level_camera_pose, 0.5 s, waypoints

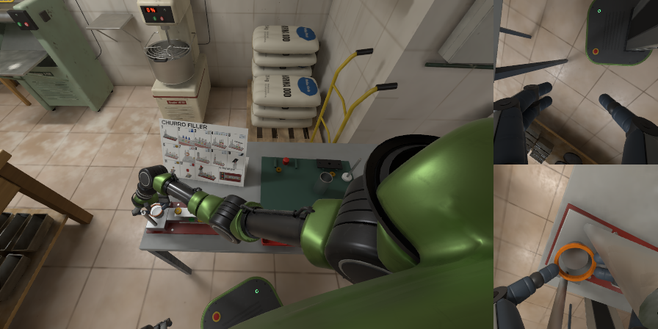R -389 829 351, -1 100 1, 88 1 48, 45, tips 0 -30 129, 12 32 131, -12 31 131. L -240 839 -79, -11 96 25, 38 27 -88, 70, tips 0 44 145, 12 -43 147, -12 -43 147. Base. Head -28 54. Camera 1731, 0 81 58, 100 0 0
R403707338499600501588501548045t500500500i500500500m500500500 L440710230489596525538527412070t500500500i500500500m500500500 B500500500 E500500

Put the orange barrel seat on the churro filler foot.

R403711338499600501588501548030t500518491i500486495m500486495
